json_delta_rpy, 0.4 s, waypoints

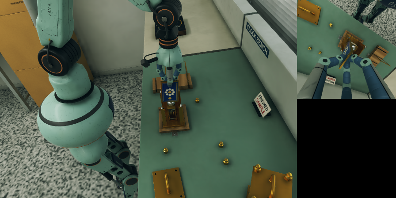R 332 -222 251, -8 4 -100, 36 93 1, 0, tips 0 -10 146, 5 4 146, -5 4 146. Base. Camera 121 -826 755, 15 73 -66, 93 -34 -17

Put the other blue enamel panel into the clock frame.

{"arm": {"position": {"x": -6.7, "y": 2.8, "z": -134.6}, "rotation": {"roll": -3.3, "pitch": -4.3, "yaw": 1.4}, "grip": 0.18, "thumb": {"thumb_x": 0.0, "thumb_y": 23.3, "thumb_z": -15.3}, "index": {"index_x": -26.3, "index_y": -16.1, "index_z": -23.5}, "middle": {"middle_x": 26.7, "middle_y": -16.9, "middle_z": -23.4}}, "base": {"forward": -0.1, "left": 0.1, "turn_left": 0.0}}
